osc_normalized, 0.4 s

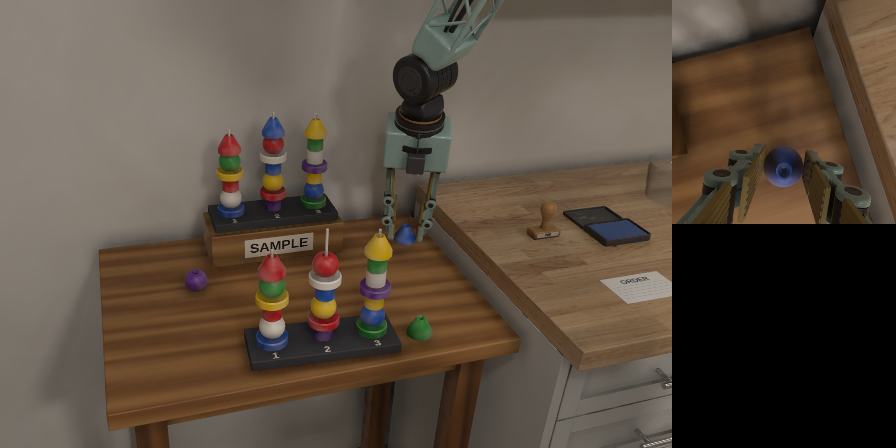R 897 184 68, 17 -7 -98, -41 -91 -1, 44. Base. Camera -197 729 720, 83 -30 -47, -31 -95 5

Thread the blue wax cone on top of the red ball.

[-0.247, 0.268, 0.426, -0.005, -0.003, 0.115, 0.59, 0.000, 0.000, 0.000]
